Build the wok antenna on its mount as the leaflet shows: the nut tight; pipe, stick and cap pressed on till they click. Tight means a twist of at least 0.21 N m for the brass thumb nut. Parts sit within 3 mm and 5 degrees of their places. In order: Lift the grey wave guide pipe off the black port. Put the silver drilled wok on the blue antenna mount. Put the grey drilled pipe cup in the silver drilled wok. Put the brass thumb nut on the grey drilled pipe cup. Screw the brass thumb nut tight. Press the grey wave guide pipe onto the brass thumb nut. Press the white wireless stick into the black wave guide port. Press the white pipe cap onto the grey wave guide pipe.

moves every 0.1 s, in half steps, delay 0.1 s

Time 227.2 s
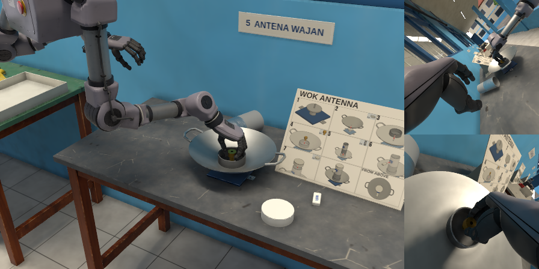C529 R525695570500600500600500498019t513530624i522565625m505564625r488559621l469560609e432634529 L434644655554584495427550546050t515485624i523421625m505421625r486421622l465420609e319617634

R500500500500522500500
R502500500498516500500
R502500500498512500500
R502498500500512502500
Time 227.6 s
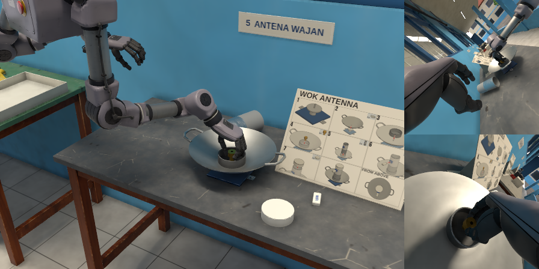C529 R525695571501600500599499486019t513530624i522565625m505564625r488559621l469560609e432633531 L434644655554584495427550546050t515485624i523421625m505421625r486421622l465420609e319617634

R500498500500512502500
R500500500500512500500
R500500500500512500500
R500500498500512500500t514545473i498471487
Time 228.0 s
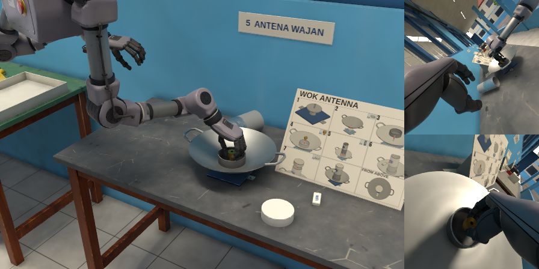C529 R525695571501600500598499479019t512531624i522565625m505564625r488559621l469560609e432633533 L434644655554584495427550546050t515485624i523421625m505421625r486421622l465420609e319617634

R502500498500512502500
R500500498500512502500
R500500500500498500500
hold
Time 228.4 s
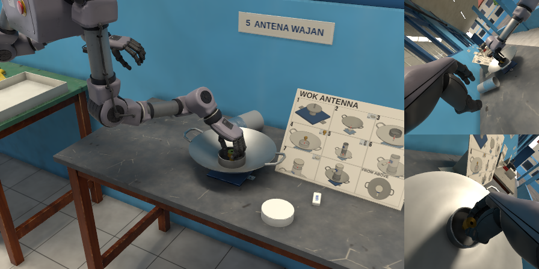C529 R525695571501600500597499475019t512531623i522565625m505564625r488559621l469560609e433633534 L434644655554584495427550546050t515485624i523421625m505421625r486421622l465420609e319617634

Rt515545474m500484492
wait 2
Rt510534485i498479492m500489495
Rt503511497i499494498m500497499
Rt500499500i500501500m500501500
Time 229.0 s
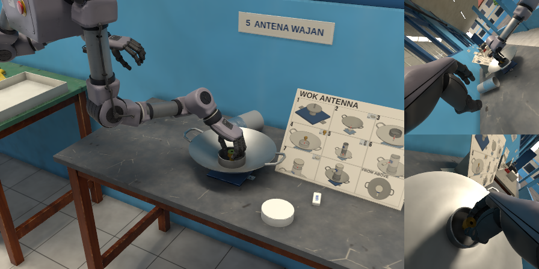C529 R525695570501600500597499477020t513530624i522565625m505564625r488559621l469560609e432633533 L434644655554584495427550546050t515485624i523421625m505421625r486421622l465420609e319617634

R500498500r500501500l500501500
R500492500t501500500i500501500m500501500r500502500l500502500
R500482500t501500500
R500464502500498500500t501498500i500503500m500503500r500504500l499504500
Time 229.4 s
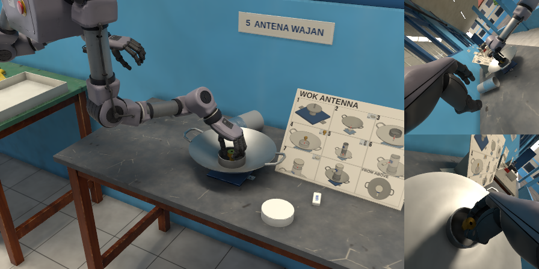C529 R525694570501600500597499476025t513527624i522568626m505566625r488560621l469561609e432633533 L434644655554584495427550546050t515485624i523421625m505421625r486421622l465420609e319617634

R501450506498492502500t501493500i501507500m500507500r499509500l498509500
R505444516495476506500t501490500i501510500m500509500r499511500l498510500
R509446529491462507500t501489500i501510500m500511500r499512500l497512500
R513454535489452509500t501490500i501510500m500511500r499513500l497513500
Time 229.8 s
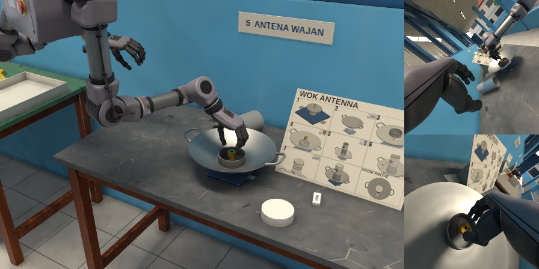C529 R526683573498600497600502491042t514519624i523577626m505575625r487571622l467572609e433633535 L434644655554584495427550546050t515485624i523421625m505421625r486421622l465420609e319617634

R511464537489452511500t501490500i501510500m500511500r499513500l497512500
R511470535491450511500t500490500i501511500m500511500r499513500l497512500
R511470535491450511500t500489500i501511500m500511500r499512500l498509499
R511474535489450511500t500489500i501511500m500511500r499512500l498508498
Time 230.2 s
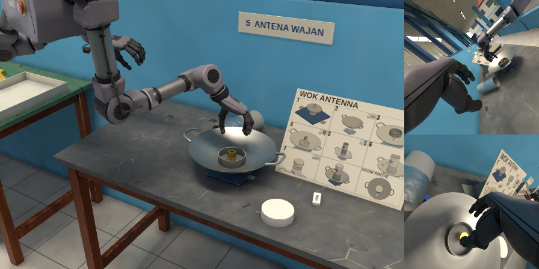C529 R528676580493599488596510525068t515507624i524590626m505589626r486587622l463589609e438633539 L434644655554584495427550546050t515485624i523421625m505421625r486421622l465420609e319617634

R511474537489450511500t500488500i501511500m500511500r499511500l498508497
R509474537491450511500t500488500m500511500r499511500l498510496
R509474533491456511500t500489499i501508499m500510500r499509500
R506482521493470507500t500493499r499508500l498508496
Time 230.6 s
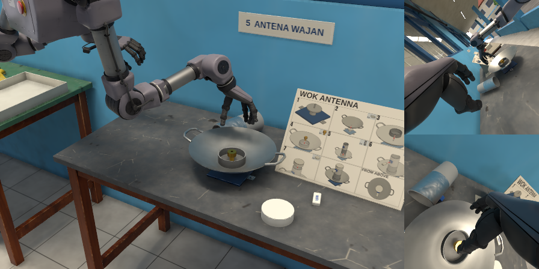C529 R530671587491597478581520555096t515491624i526602625m505603626r484601622l461597606e446632544 L434644655554584495427550546050t515485624i523421625m505421625r486421622l465420609e319617634

hold
hold
hold
B500499501
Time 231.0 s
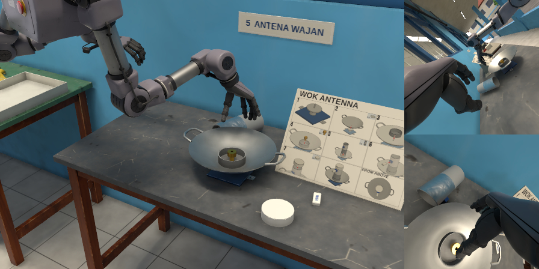C529 R530670588491597476578522559096t515488623i526604625m505606626r484606622l460602603e448631545 L434644655554584495427550546050t515485624i523421625m505421625r486421622l465420609e319617634

B498495507
B495486518
B491476532
B488465546
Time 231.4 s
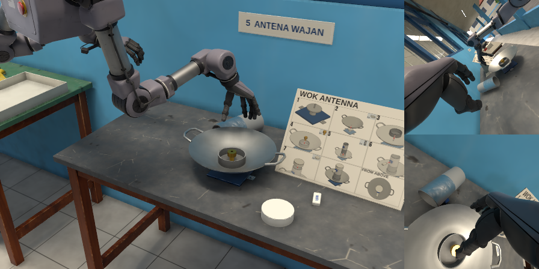C529 R531670590492597476575521562096t515488623i526604625m505606626r484606622l460602603e450631542 L431644652554584498424550542050t515485624i523421625m505421625r486421622l465420609e317617626

B485457556
R500500500 B483448566
B482444572
B481440578
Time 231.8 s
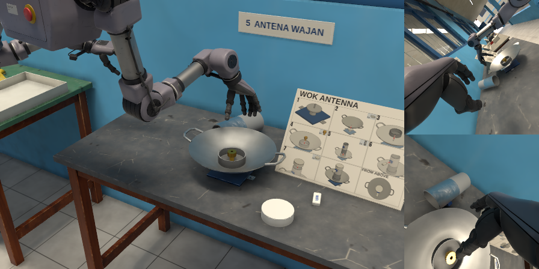C529 R532670594497597475563522575096t515488623i526604625m505606626r484606622l460602603e462631534 L423644638554584507418550528050t515485624i523421625m505421625r486421622l465420609e316617592

B480438581
B481439580
B482441577
B482444573
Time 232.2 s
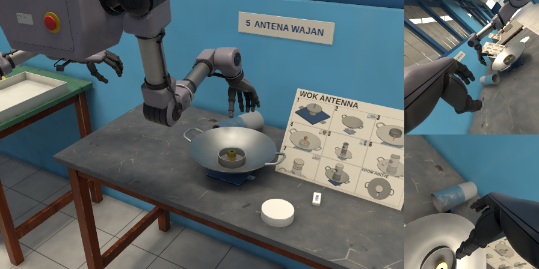C529 R533670601503597475544522587096t515488623i526604625m505606626r484606622l460602603e478631527 L417644619551584519414550509050t515485624i523421625m505421625r486421622l465420609e322617550

B484451564
B486458556
B489466545
B492477531
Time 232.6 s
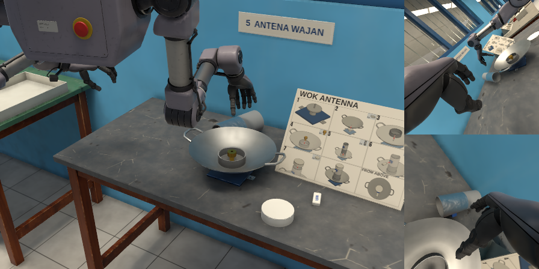C529 R533670606507597475529522593096t515488623i526604625m505606626r484606622l460602603e490631523 L416644604547584527414550495050t515485624i523421625m505421625r486421622l465420609e333617521

B495488516
hold
hold
hold
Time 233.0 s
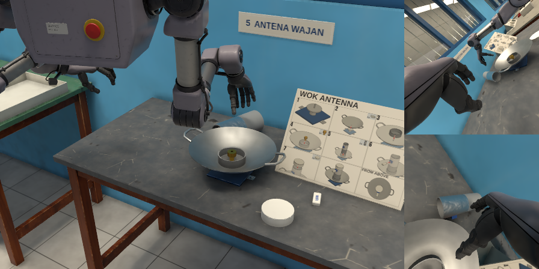C529 R532670607507597476527521594096t515488623i526604625m505606626r484606622l460602603e492631523 L415644602546584529414550492050t515485624i523421625m505421625r486421622l465420609e336617516

hold
hold
hold
hold
R494514520502476498500
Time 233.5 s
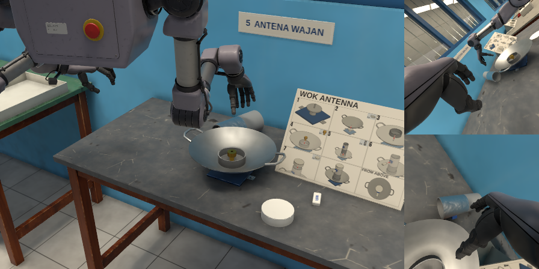C529 R532670607507597476527521594096t515488623i526604625m505606626r484606622l460602603e492631523 L415644602546584529414550492050t515485624i523421625m505421625r486421622l465420609e336617517

R488528539505454494500
R487534551507442495500
R487534551507442495500
R489532549509442495500
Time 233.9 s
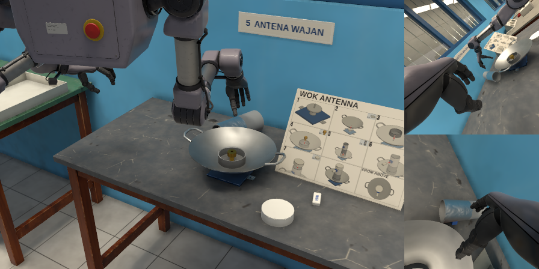C529 R530676615517597482497519598096t515488623i526604625m505606626r484606622l460602603e494630527 L415644602546584529414550492050t515485624i523421625m505421625r486421622l465420609e336617517

R487534549509440495500
R487534549509440495500
R490534547507442495500
R490526539506454497500
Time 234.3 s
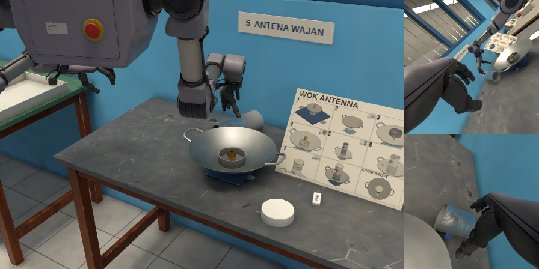C529 R528683625525597496458515589096t515488623i526604625m505606626r484606622l460602603e498627535 L415644602546584529414550492050t515485624i523421625m505421625r486421622l465420609e336617516

R493518528504468496500
R497510514504482498500
R499504506
hold
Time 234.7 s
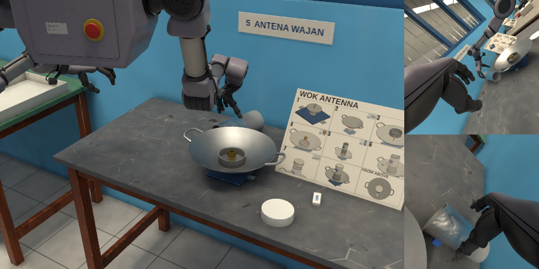C529 R527686631527596504441514579096t515488623i526604625m505606626r484606622l460602603e500626538 L415644602546584529414550492050t515485624i523421625m505421625r486421622l465420609e336617516

R500500500500500500500
hold
hold
R508530499
R516562499
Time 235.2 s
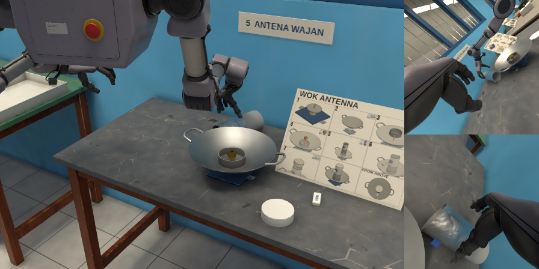C529 R527686631527596504440514579096t515488623i526604625m505606626r484606622l460602603e501626538 L415644602546584529414550492050t515485624i523421625m505421625r486421622l465420609e336617517

R522580500
R520574502
R514558501500502500500
R512540501
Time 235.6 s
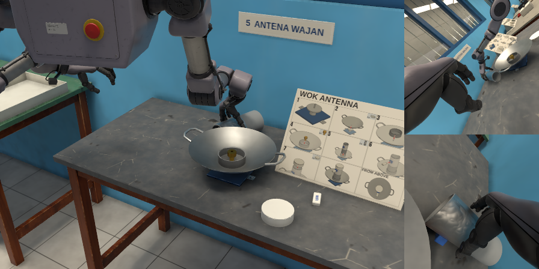C529 R531702631527596504441514579096t515488623i526604625m505606626r484606622l460602603e505622544 L415644602546584529414550492050t515485624i523421625m505421625r486421622l465420609e336617516

R508524501
R506516501
Ri500502499
R500504500
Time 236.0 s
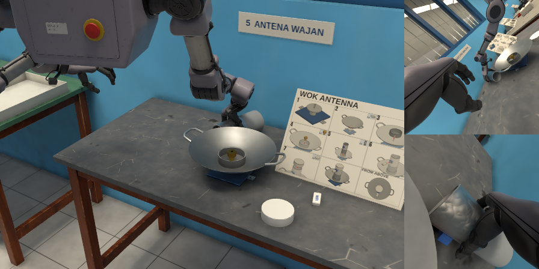C529 R533706631527596503441514580096t515488623i526604625m505606626r484606622l460602603e506621547 L415644602546584529414550492050t515485624i523421625m505421625r486421622l465420609e336617516

Rt501500500i500502499
Rt501501500
Ri500503499
hold
Ri500504499
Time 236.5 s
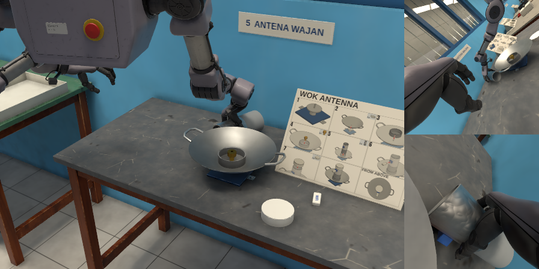C529 R533707631527596503441514580096t515488623i526605625m505606626r484606622l460602603e506621547 L415644602546584529414550492050t515485624i523421625m505421625r486421622l465420609e336617517

hold
R500500500i500499500
hold
hold
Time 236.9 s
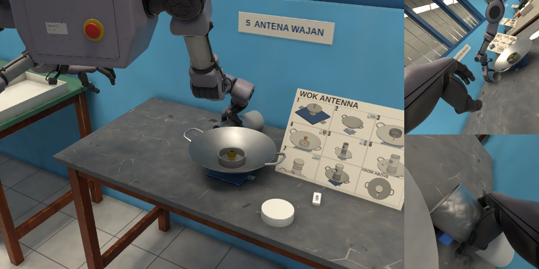C529 R533707631527596503441514580096t515488623i526606624m505606626r484606622l460602603e506621547 L415644602546584529414550492050t515485624i523421625m505421625r486421622l465420609e336617517

hold
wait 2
Rt500502501i500498501
R500500500500498500500t499510502i499491502m500497500r500496500l501497501
Ri499491501m500495499r500495500l501497502
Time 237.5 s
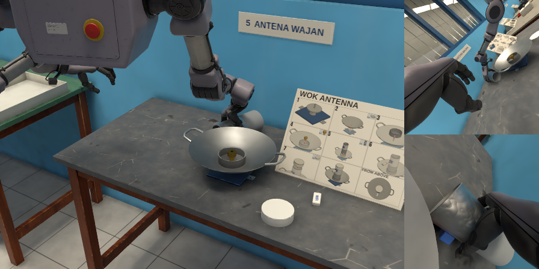C529 R533707631527596504441514580096t516489623i526605624m505606626r484606622l460602603e506621547 L415644602546584529414550492050t515485624i523421625m505421625r486421622l465420609e336617517

R500500500500500500500t500503501i500498501m500496500
R500500500500502500500m500495500r500495500
Rm500495500r500495500l500499501
Ri500498501r500495500l501498501
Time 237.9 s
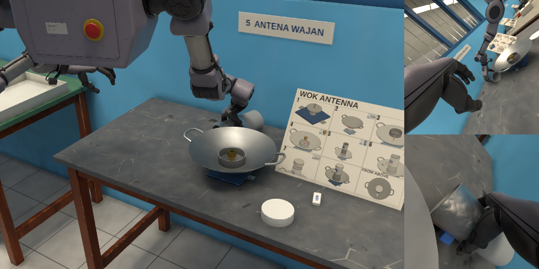C529 R533707631527596504441514580096t515491624i526605625m505600625r484600622l461599605e506621547 L415644602546584529414550492050t515485624i523421625m505421625r486421622l465420609e336617517

Ri500501500m500495500r500495500l501497502
Rm500495500r500495500l501496502
Rm500495500r500501500l501496502
Rt500512503i500495502m500498500r500499500l500498501
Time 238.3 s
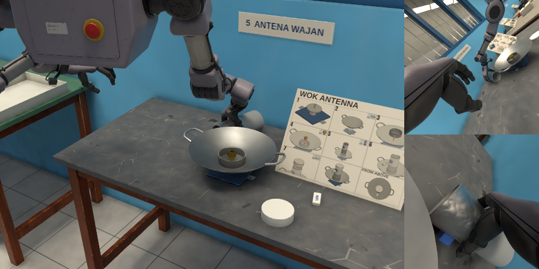C529 R533707631527596503441514580096t515490624i526606624m505595625r485596622l462595607e506621547 L415644602546584529414550492050t515485624i523421625m505421625r486421622l465420609e336617517

Rt501535503i499484504m500492500r500496501
Rt502555498i498473505m500486499r501492501
Rt503560494i498471504m500483499r501491501
Rt503555494i498471504m500481499r501490501l500495502
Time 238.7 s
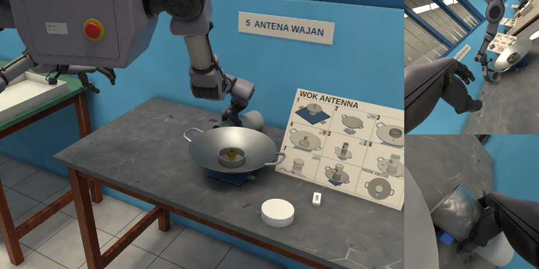C529 R533706631527596503441514580085t515499625i526603625m505596625r485597622l462594607e506621546 L415644602546584529414550492050t515485624i523421625m505421625r486421622l465420609e336617517

Ri498472504l500495502
Ri498473504l500495502
Ri498473503m500482498l500498501
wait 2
R495496506t503553494i499476503m500482498
R493490513
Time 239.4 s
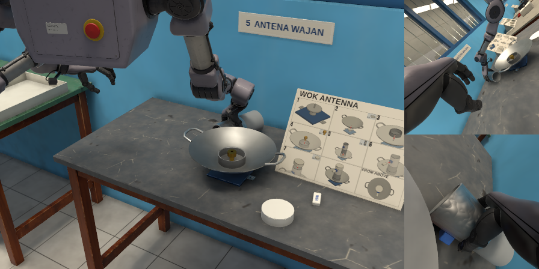C529 R532706631527596503441514580083t515499625i525599626m505595626r485597622l462593607e506621547 L415644602546584529414550492050t515485624i523421625m505421625r486421622l465420609e336617517

R488474525
R487456529
R490424523500498500500
R493398513
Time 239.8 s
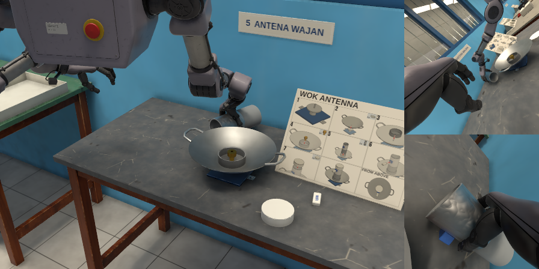C529 R530698636527596503441514579083t515499625i525599626m505595626r485597622l462593607e504620547 L415644602546584529414550492050t515485624i523421625m505421625r486421622l465420609e336617517

R496384504500500502500
R497386492497502506500
R497400464493506515500i499476503l500497501
R496414435489510527500i499477503l500497501
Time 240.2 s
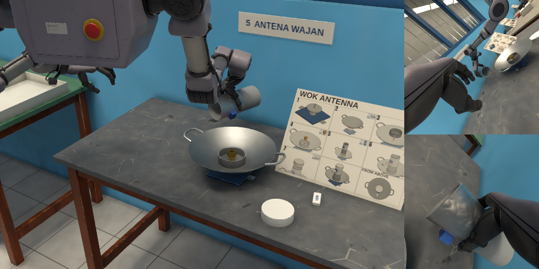C529 R529675634523597502441512580083t515499625i525599626m505595626r485597622l462593607e503624542 L415644602546584529414550492050t515485624i523421625m505421625r486421622l465420609e336617517

R496436409486514539500t502552494i499477503l500496501
R495452397484514545500i499477503l500496501
R496460391484516547500i499477503l500498501
R494462391484516547500i499477503l500498501
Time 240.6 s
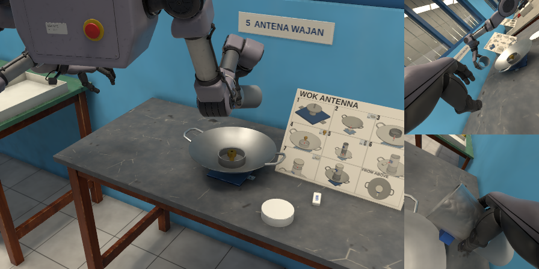C529 R527664614495600492447504585083t515499625i525599626m505595626r485597622l462593607e515628525 L415644602546584529414550492050t515485624i523421625m505421625r486421622l465420609e335617517

R492464391484514547500i499477503l500498501
R494464391483514549500i499477503l500495502
R495472397481516552500i499477503l500495502
R498480407481518556500i499477503l500496501
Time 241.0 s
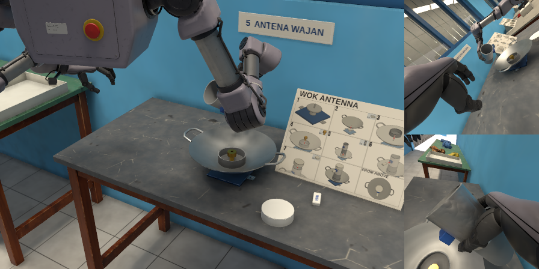C529 R524658592463591484456498590083t514499625i525599626m505595626r485597622l462593608e535623501 L415644602546584529414550492050t515485624i523421625m505421625r486421622l465420609e335617517

R503494424478520560500i499477503r500490501l500497501
R508504436478520560500i499477503l499498501
R510514453481520558500i499477503l499498501
R512520459481522558500t503552494i499478503l499498501
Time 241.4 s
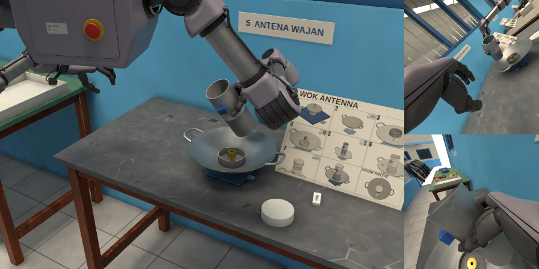C529 R523657579428566480470496595083t514499625i525599626m505595626r485597622l462593607e548612488 L415644602546584529414550492050t515485624i523421625m505421625r486421622l465420609e335617517

R512522461481522558500i500478503l499496501
R511522463481520554500i500478503l499496501
R509518471484514543500i500478503r500490501l499494502
R506514480489510531500i500478503r500490501l499497501
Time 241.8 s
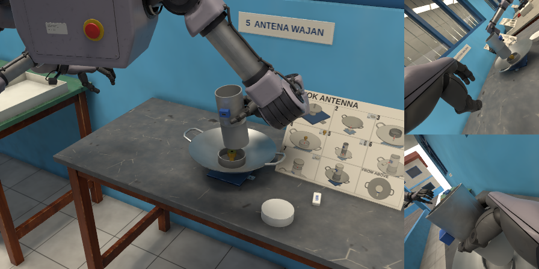C529 R524660572406532485484499599083t514499625i525599626m505595626r485597622l462593607e548612487 L415644602546584529414550492050t515485624i523421625m505421625r486421622l465420609e336617517

R501508490494506518500i500478503r500490501l499497501
R500504496497502508500i500478503r500490501l499497501
Ri500478503r500490501l499497501
Rt504552494i500478503r500490501l499497501
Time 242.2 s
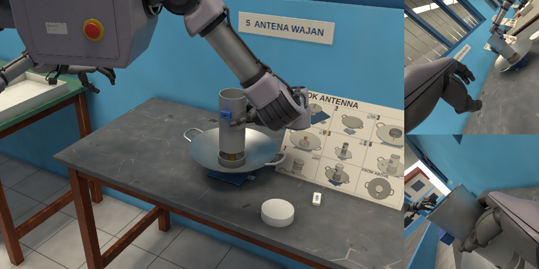C529 R524661570404524487486500599083t514499625i525600626m505595626r485597622l462593607e547613487 L415644602546584529414550492050t515485624i523421625m505421625r486421622l465420609e336617517

Ri500478503r500490501l499497501
Ri500478503r500490501l499497501
Ri500478503r500490501l499497501
Ri500478503r500490501l499496501
Ri500478503r500490501l499496501
Ri500478503r500490501l499497501
Ri500478503r500491501l499497501
Ri500479503r500491501l499497501
Ri500479503r500491501l499496501
Ri500479503r500491501l499496501
R498504498500504496500i500479503r500491501l499496501
R494508497501506492500i500479503r500491501l499496502
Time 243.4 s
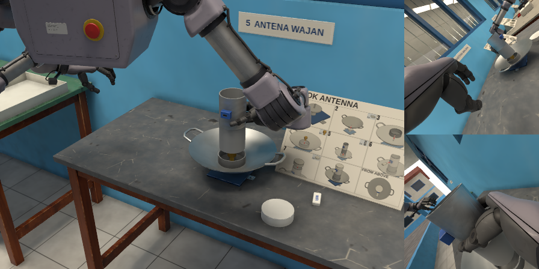C529 R524661570404524487487500599083t514499625i525600626m505595626r485597622l462593607e547613486 L415644602546584529414550492050t515485624i523421625m505421625r486421622l465420609e336617517

R492510495501508490500i500479503r500491501l499496502
R492510497503508490500i500479503r500491501l499496502
R492510497503508488500i500479503r500491501l499493502
R492510497501508490500i500479503r500491501l499495501
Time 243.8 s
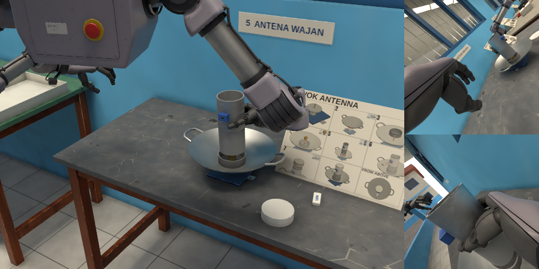C529 R523663570405531492492500600083t515499625i525600626m505595626r485597622l462593608e547612482 L415644602546584529414550492050t515485624i523421625m505421625r486421622l465420609e336617517

R496512498501506492500i500479503r500491500l499497501
R498516498i500479503r500491500l498498501
R500516500i501479503r500491500l498498501
R500514502i501479503r500490501l498497501
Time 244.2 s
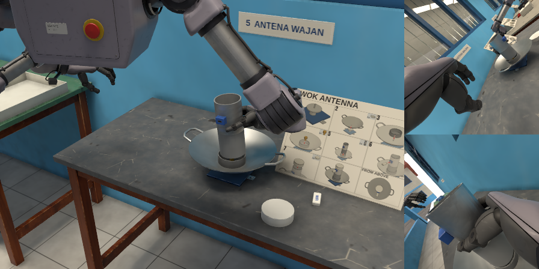C529 R522666570406535496495500600083t516499625i525600626m505595626r485596622l462592608e546613481 L415644602546584529414550492050t515485624i523421625m505421625r486421622l465420609e336617517

R498508500t502551494i501479503r500490501l498497501
R492502499i501479503r500490501l498497501
R490500497i501479503r500490501l498497501
R490500499i501479503r500490501l498496501
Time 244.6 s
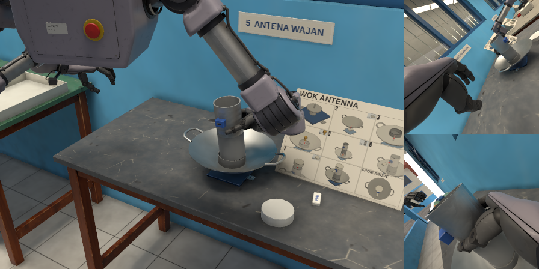C529 R521668570407535496495500600083t515499625i525599626m505595626r485596622l462593608e545613481 L415644602546584529414550492050t515485624i523421625m505421625r486421622l465420609e336617517

R496502500500500504500i501480503r500490501l499495502
R504504500497500510500i501480503r500491501l499493502
R510504501497500512500i501480503r500490501l498494502
R512506501497500512500i501480503r500490501l498493502
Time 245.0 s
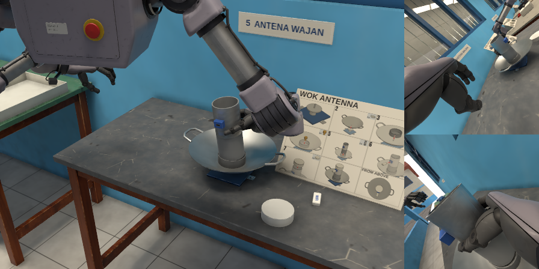C529 R521668570405532495495500600083t514499625i525600626m505595626r485597622l462593607e544614483 L415644602546584529414550492050t515485624i523421625m505421625r486421622l465420609e336617517

R512506501497500514500i501480503r500490501l498496501
R514506501497500512500i501480503r500490501l498494502
R510506501499500508500i501480503r500490501l498495502
R504506498500500504500i501480503r500491501l498495502
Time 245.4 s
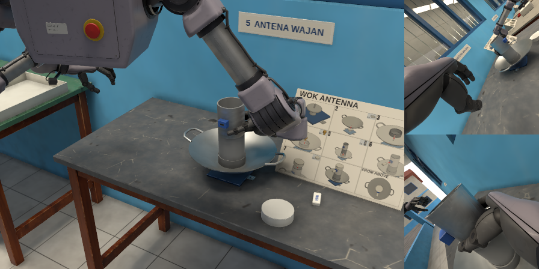C529 R524669570403525495495501600083t514499625i525600626m505595626r485597622l462593607e544616487 L415644602546584529414550492050t515485624i523421625m505421625r486421622l465420609e336617516

Ri501480503r500491501l498493502
Ri501480504r500491501l498494502
R500500500i501480504m499481499r500491501l498494502
Ri501479504r500491501l498493502
Rt503551495i501476504m499482499r500491501l498495502
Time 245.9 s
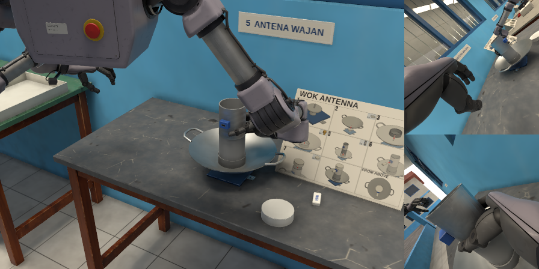C529 R524670570403524495495500600086t514498625i526604625m505594626r485596622l462593608e543616488 L415644602546584529414550492050t515485624i523421625m505421625r486421622l465420609e336617517

R500504498i501476504m499483498r500492500l498496501
R500508498t504552495i501476504m499483498r500492500l498497501
R500510500i501476504m499483498r499492500l498494502
R500510500i501476504r500491500l498496501
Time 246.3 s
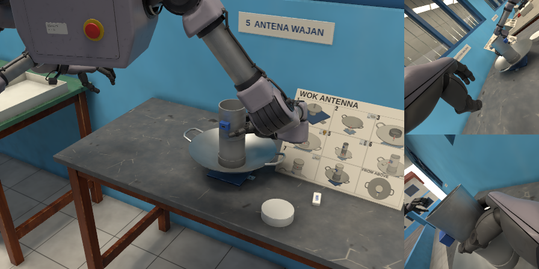C529 R524671570403523495495500600086t513497625i526604625m505594626r485596622l462593608e543617488 L415644602546584529414550492050t515485624i523421625m505421625r486421622l465420609e336617517

R500510500i501476504r500491500l498494502
R500512498t505552495i501476504m499484498r500491500l498496501
R500512498t505553495i501476504m499484498r500491500l497497501
R500512498i501476504m499484498r500491500l497497501
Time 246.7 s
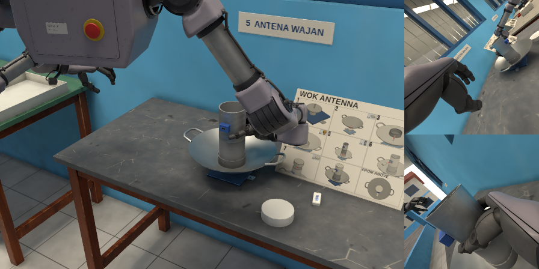C529 R524673570403523495495500600086t514497625i526603625m505593626r485595622l462592608e542618490 L415644602546584529414550492050t515485624i523421625m505421625r486421622l465420609e336617517

R500512498t506553495i501476504m499484498r499491500l497497501
R500510498i501476504m499484498r499491500l497497501
R500514496i501476504m499484498r499491500l497497501
R499516494t503553495i501476504r499491500l497497500
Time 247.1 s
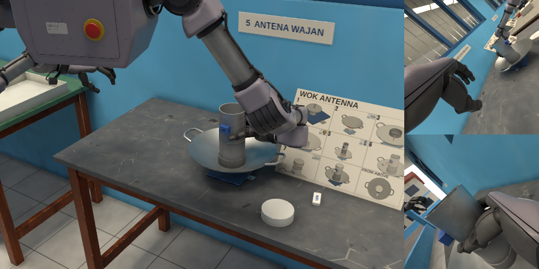C529 R524674571403523495495500600086t516497625i526603625m505593626r485595622l463591608e541619492 L415644602546584529414550492050t515485624i523421625m505421625r486421622l465420609e336617516

R499520494i501476504r500491500l497498500
R497524492t501557493i498471504m500486498r500494500l499503499
R497526492i498471504r500496500
R499528492494502499500
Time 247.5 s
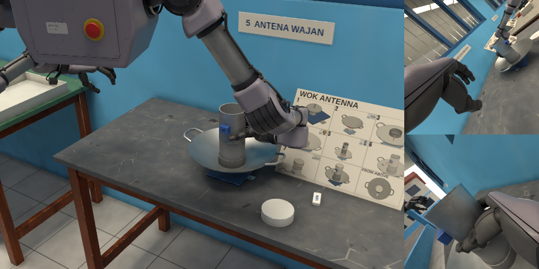C529 R524675571403523495494498600086t519497625i526603625m505593626r485594622l462593608e540619493 L416644602546584529414550492050t515485624i523421625m505421625r486421622l465420609e336617516

R496500496498500500500i498471504l500499501
R496496496496500500500
hold
Rt501557494i498471504l500502499
